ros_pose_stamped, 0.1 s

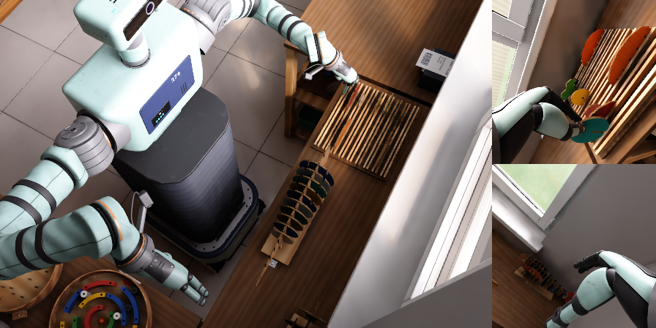R 430 -331 1279, 0 0 -100, 100 0 0, 81, tips 13 -10 103, 18 89 104, 3 90 105. L 370 454 858, -3 31 -95, -100 -10 0, 0, tips 13 -33 104, 14 -46 106, 5 -37 59. Base. Camera 649 -350 2091, -28 30 -91, 81 58 -7
right_pose: {position: {x: 0.4303, y: -0.3314, z: 1.2792}, orientation: {x: 0.707, y: 0.707, z: -0.001, w: 0.001}}
right_gripper: {position: 0.0806}
right_thumb: {thumb_x: 0.0126, thumb_y: -0.0103, thumb_z: 0.1033}
right_index: {index_x: 0.0178, index_y: 0.0890, index_z: 0.1043}
right_middle: {middle_x: 0.0034, middle_y: 0.0896, middle_z: 0.1053}
left_pose: {position: {x: 0.3700, y: 0.4537, z: 0.8581}, orientation: {x: -0.732, y: 0.663, z: 0.116, w: 0.105}}
left_gripper: {position: 0.0000}
left_thumb: {thumb_x: 0.0126, thumb_y: -0.0328, thumb_z: 0.1043}
left_index: {index_x: 0.0136, index_y: -0.0460, index_z: 0.1055}
left_middle: {middle_x: 0.0052, middle_y: -0.0371, middle_z: 0.0594}
base: {forward: 0.0000, left: 0.0000, turn_left: 0.000}

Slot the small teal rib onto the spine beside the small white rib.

right_pose: {position: {x: 0.4301, y: -0.3316, z: 1.2792}, orientation: {x: 0.707, y: 0.707, z: -0.001, w: 0.001}}
left_pose: {position: {x: 0.3739, y: 0.4256, z: 0.8914}, orientation: {x: -0.724, y: 0.672, z: 0.114, w: 0.105}}
left_thumb: {thumb_x: 0.0128, thumb_y: -0.0364, thumb_z: 0.1032}
left_index: {index_x: 0.0137, index_y: -0.0424, index_z: 0.1043}
left_middle: {middle_x: 0.0052, middle_y: -0.0371, middle_z: 0.0589}
base: {forward: 0.0001, left: -0.0001, turn_left: 0.000}
